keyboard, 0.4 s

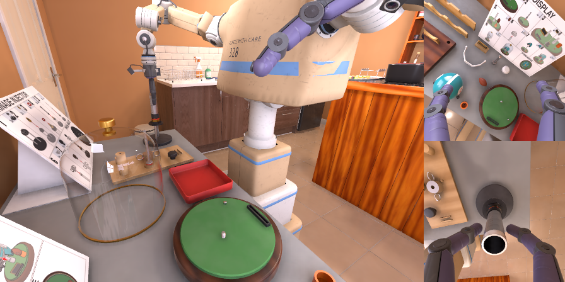R -255 165 849, 0 100 0, -34 0 94, 37, tips 0 -27 146, 0 26 147. L 112 25 157, -46 83 -31, -85 -33 41, 126, tips 0 75 146, 0 -74 147. Base. Camera 1139, 0 39 92, 100 -1 0

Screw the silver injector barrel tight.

R> f1 q3 x3 thumb 0 3 0 index 0 -3 0
